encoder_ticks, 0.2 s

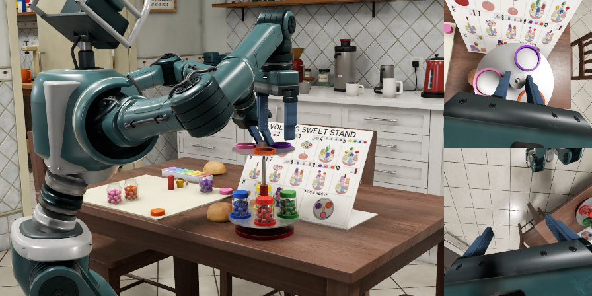R joints 130 76 -98 113 -67 115 -139, 339 -362 370, -1 0 -100, 0 100 0, 110. L joints 103 24 -97 103 69 -91 -81, 524 91 264, 51 19 -84, 36 -93 1, 32. Torso joints 364. Base. Camera -233 -1522 575, 36 92 -18, 93 -37 -2
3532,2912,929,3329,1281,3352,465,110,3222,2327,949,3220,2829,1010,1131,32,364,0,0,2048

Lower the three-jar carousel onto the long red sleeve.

3532,2913,929,3330,1281,3352,466,110,3212,2324,943,3224,2817,1015,1140,21,364,0,0,2048
